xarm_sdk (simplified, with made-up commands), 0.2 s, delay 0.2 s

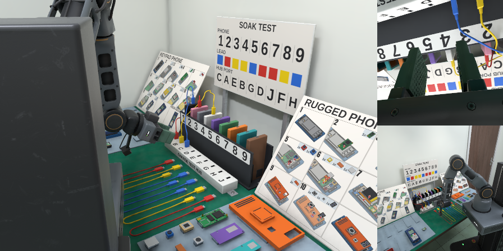R 398 -237 909, 25 -84 -47, 97 25 6, 38. Base. Camera -461 -154 1307, 90 -16 -39, -18 -98 0
arm.set_servo_cartesian([398.4, -236.8, 908.5, 172.8, 61.4, 98.4])
arm.set_gripper_position(344)
base.move(0.0, 0.0, 0.0)

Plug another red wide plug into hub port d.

arm.set_servo_cartesian([399.5, -239.4, 879.4, 179.5, 65.2, 110.9])
base.move(0.1, 0.0, 0.0)
